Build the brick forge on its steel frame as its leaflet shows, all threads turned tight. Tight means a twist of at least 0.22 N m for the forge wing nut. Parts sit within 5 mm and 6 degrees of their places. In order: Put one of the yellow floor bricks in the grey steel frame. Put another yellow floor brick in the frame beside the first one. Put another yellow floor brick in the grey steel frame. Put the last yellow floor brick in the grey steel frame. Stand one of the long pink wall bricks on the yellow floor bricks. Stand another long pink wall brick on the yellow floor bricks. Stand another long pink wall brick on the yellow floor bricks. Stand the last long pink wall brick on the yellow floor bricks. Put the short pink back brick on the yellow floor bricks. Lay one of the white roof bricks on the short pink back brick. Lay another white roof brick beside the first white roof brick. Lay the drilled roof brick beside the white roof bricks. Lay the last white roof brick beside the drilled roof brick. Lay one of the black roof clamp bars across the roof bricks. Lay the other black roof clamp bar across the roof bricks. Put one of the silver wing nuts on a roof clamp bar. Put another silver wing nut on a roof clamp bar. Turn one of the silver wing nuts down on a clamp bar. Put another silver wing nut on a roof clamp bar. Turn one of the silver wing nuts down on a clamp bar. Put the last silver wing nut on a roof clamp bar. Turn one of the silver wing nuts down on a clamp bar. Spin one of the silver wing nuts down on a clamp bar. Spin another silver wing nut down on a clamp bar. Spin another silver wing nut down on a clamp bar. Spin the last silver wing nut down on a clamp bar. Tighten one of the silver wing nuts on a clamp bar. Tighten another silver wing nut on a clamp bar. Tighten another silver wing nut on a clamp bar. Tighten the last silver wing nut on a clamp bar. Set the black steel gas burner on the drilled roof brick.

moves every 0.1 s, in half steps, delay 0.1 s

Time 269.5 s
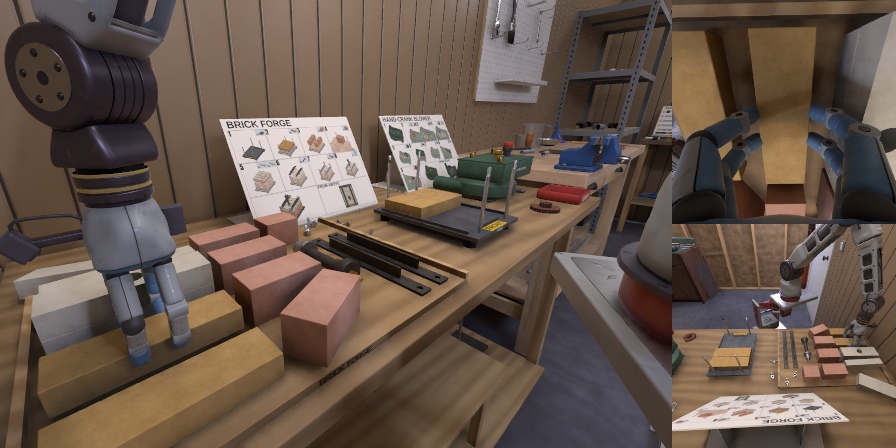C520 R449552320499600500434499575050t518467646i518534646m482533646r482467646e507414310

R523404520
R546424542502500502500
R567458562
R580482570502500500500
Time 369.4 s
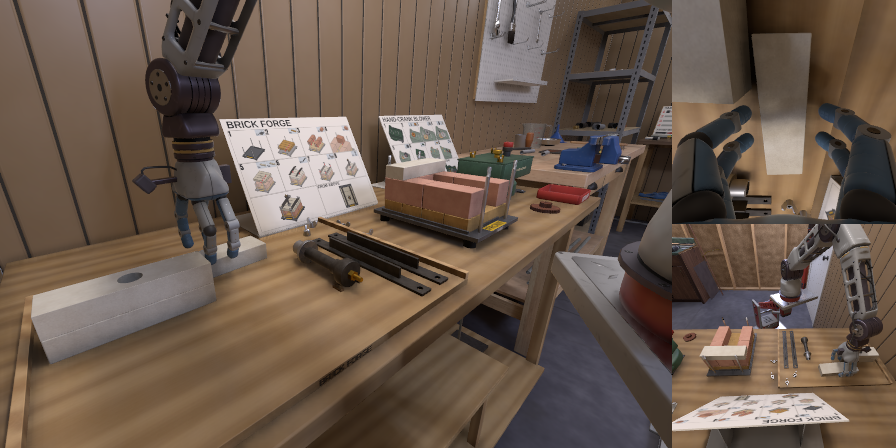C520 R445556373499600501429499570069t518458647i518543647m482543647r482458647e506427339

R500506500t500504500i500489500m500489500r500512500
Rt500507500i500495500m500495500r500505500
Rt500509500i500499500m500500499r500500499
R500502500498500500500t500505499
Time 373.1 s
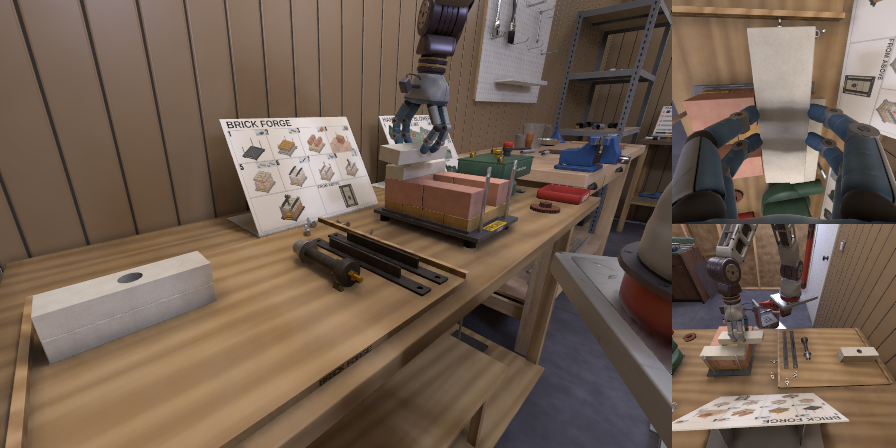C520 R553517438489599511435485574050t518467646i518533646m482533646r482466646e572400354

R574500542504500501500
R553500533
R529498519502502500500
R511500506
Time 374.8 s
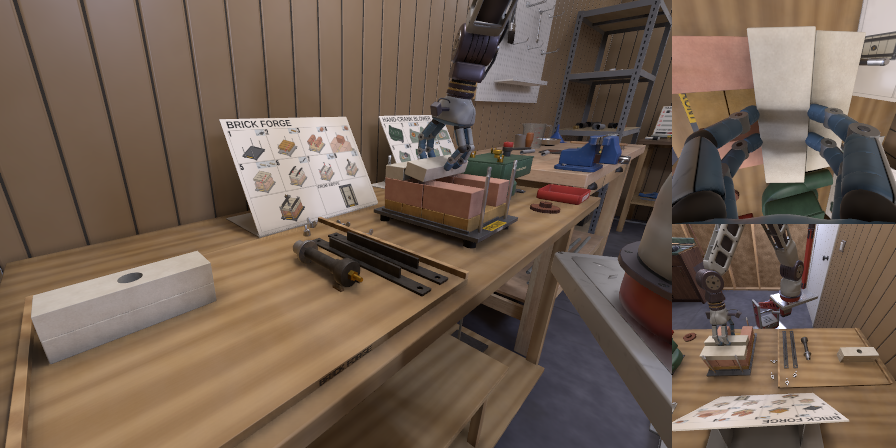C520 R567529445486598517436478574050t518467646i518533646m482533646r482466646e578405362

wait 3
R500500500
hold
hold
R500504500t500519495i500471491m500471492r500528492
Rt500505499i500493499m500493499r500507499
R500500500t500499500i500500501m500500501r500500501
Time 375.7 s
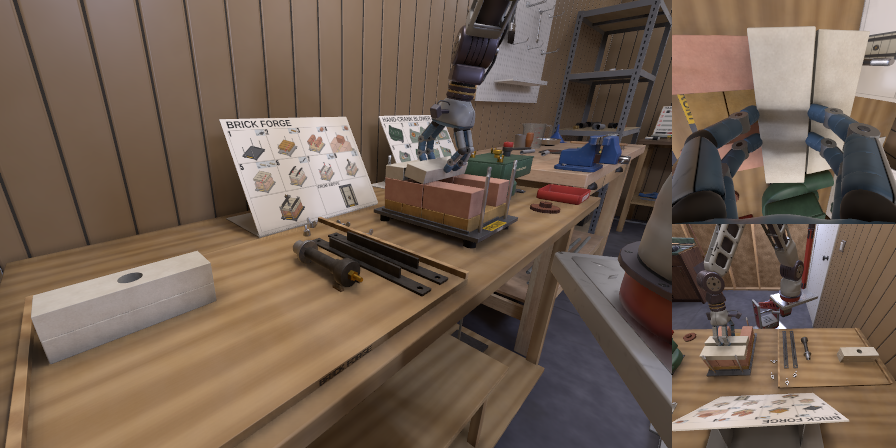C520 R567529445486598517436478574051t518467646i518533646m482533646r482466646e578405363

R498492500i500501500m500500499r500499500
R494470497t500499500m500500499
R487450490r500500499
R461458467498500500500t500496500i500504500m500504500r500496500
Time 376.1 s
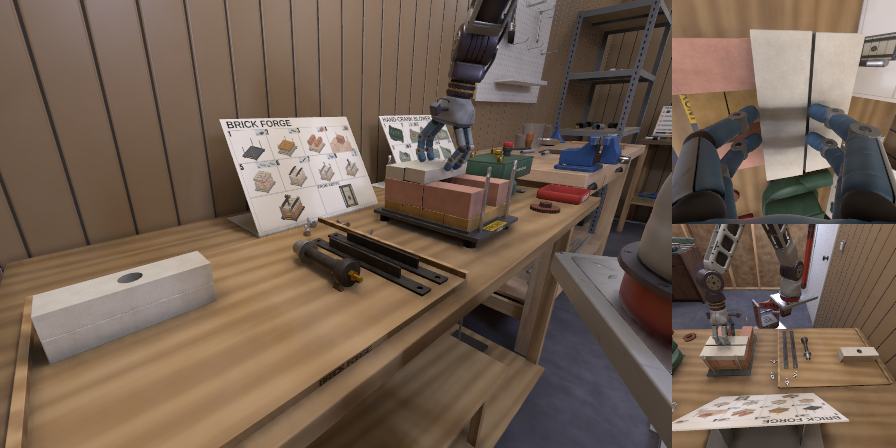C520 R566524445486598517436478574054t518465646i518535647m482534646r482465646e578402359

R430480444496500497500t500493501i500508500m500508501r500493501
R416494434t500490501i500511500m500511501r500490501
R416500432496500497500t500489500i500511500m500512500r500489500
R416504432496500497500t500489500i500511500m500512500r500488500
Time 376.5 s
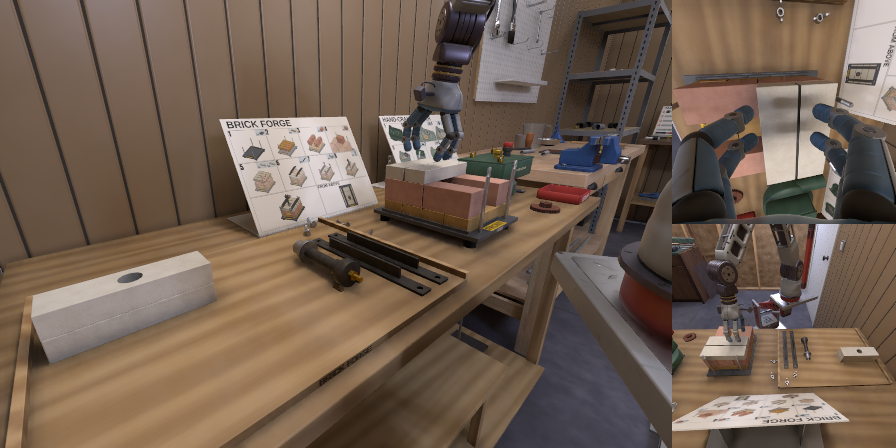C520 R551520433487598515436480574071t518456647i518543647m482543647r482457647e570397350

R416506432496500497500t500492500i500509500m500509500r500491500
R416508430
R416512432496500499500
R416514432496498497500
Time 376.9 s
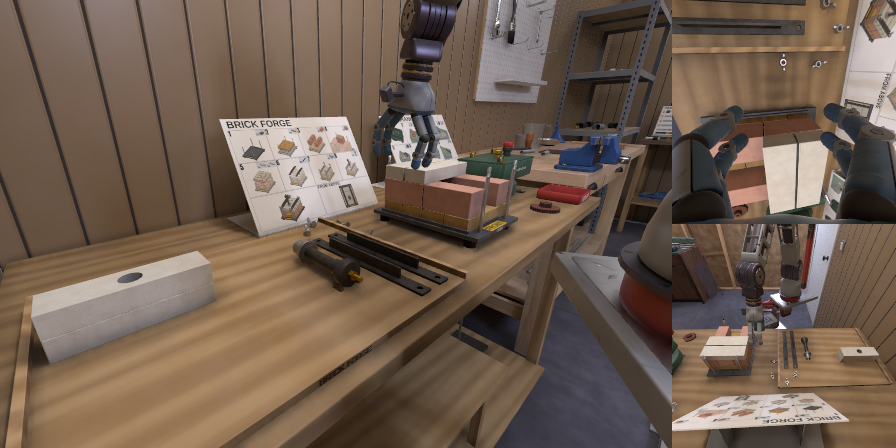C520 R532522418489599513435483574091t518447647i518553647m482553647r482447647e562395343

R416516434496498497500
R416514432496500499500
R416514434496500499500
R416516434496500497500
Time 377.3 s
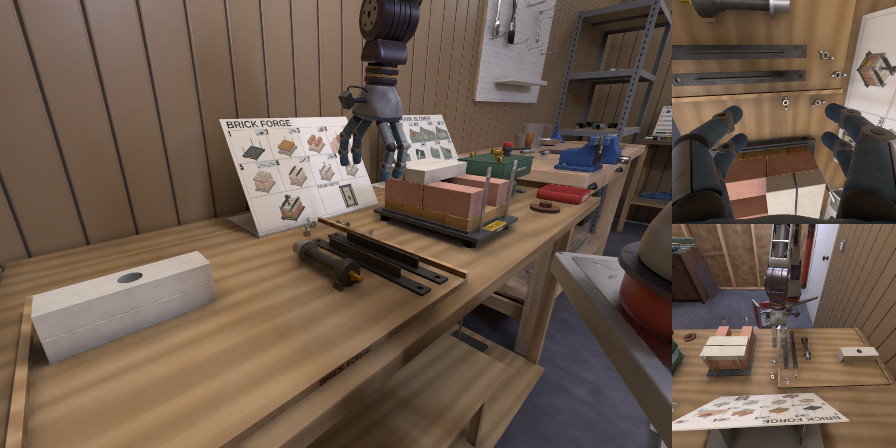C520 R513525403491599511435486575091t518446647i518554647m482553647r482447647e553395339

R418516432494500497500
R418514432
R416514434496500499500
R416516434496500497500
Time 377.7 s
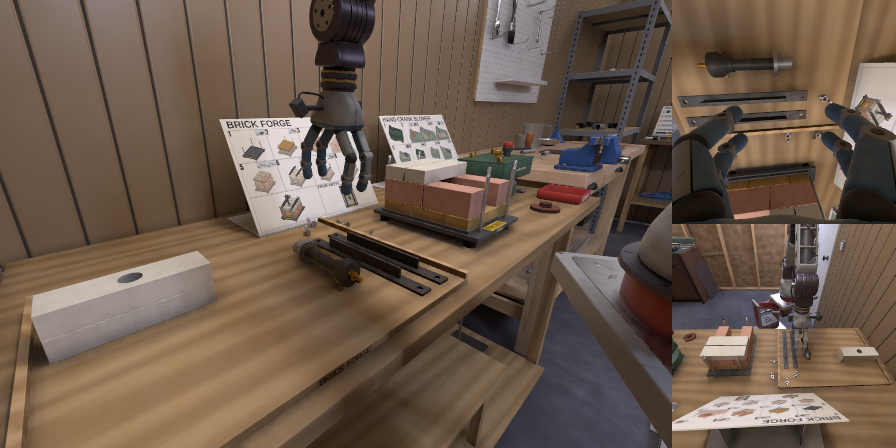C520 R495528388493599508435490575091t518446647i518554647m482553647r482447647e543397335

R416514434496500497500
R416514432496500499500
R416514434496498499500
R416516434496498499500
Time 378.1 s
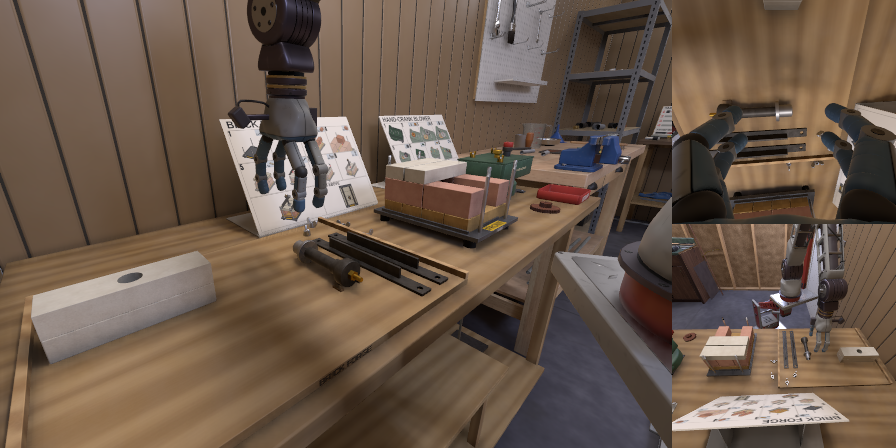C520 R476532373496600506434493575091t518446647i518554647m482553647r482447647e531401330

R416516432496500497500
R416514432496500497500
R416514434496500499500
R416514434496500499500
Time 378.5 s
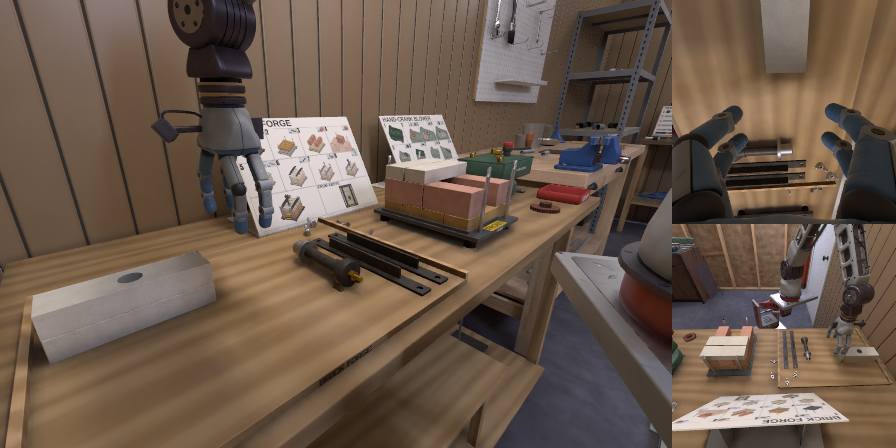C520 R457535358498600503434496575091t518446647i518554647m482554647r482447647e519407325

R416516434496500499500
R416516434496500497500
R419514436496500497500
R436512447
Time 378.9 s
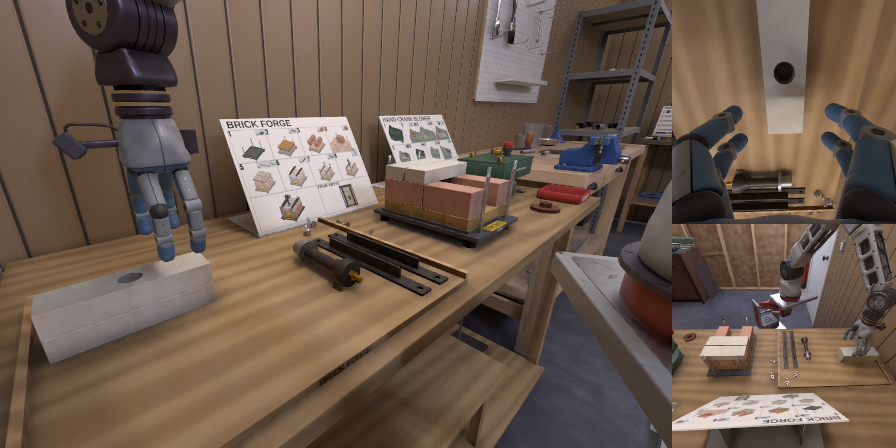C520 R439538343500600501434499575091t518446647i518554647m482554647r482447647e507415319

R455508462
R477504482
R491500494
R500500500498500500500
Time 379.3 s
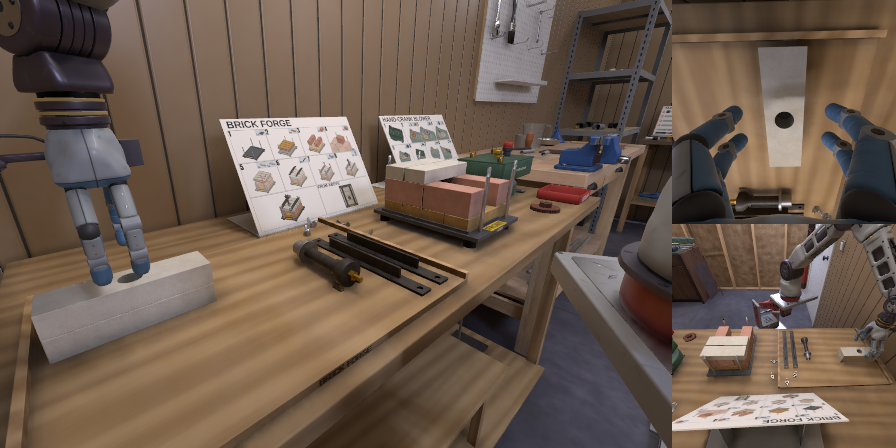C520 R431540336500600500434500575091t518446647i518554647m482554647r482447647e504419317

hold
hold
R507514505t500503500i500499500m500499500r500501500
R513530510502500502500t500507500i500495500m500495500r500504500
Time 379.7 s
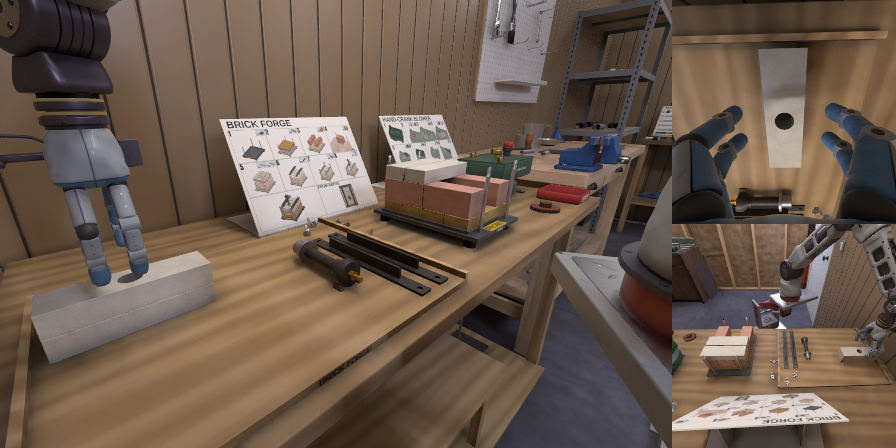C520 R431540336500600500434500575091t518447647i518554647m482553647r482447647e503419317

R511538510t500510500i500492500m500492500r500508500
R505536505t500510500i500490500m500489500r500510500
R504526503i500489500m500489500r500511500
R502512500t500504500i500488500m500489500r500511500
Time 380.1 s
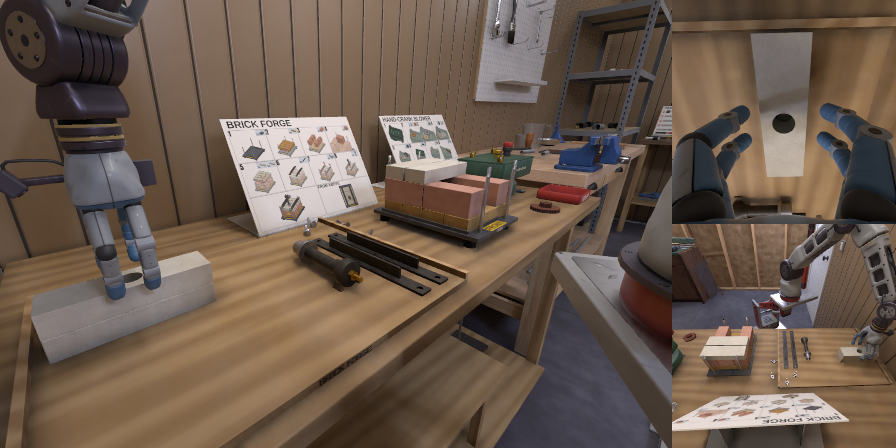C520 R433548338499600500434500575071t518458647i518545647m482544647r482455647e502422319

Rt500503500i500488500m500489500r500511500
R500502500t500505500i500489500m500489500r500511500
Rt500508500i500500499m500495500r500505500
Rt500505500i500501500m500501500r500500499
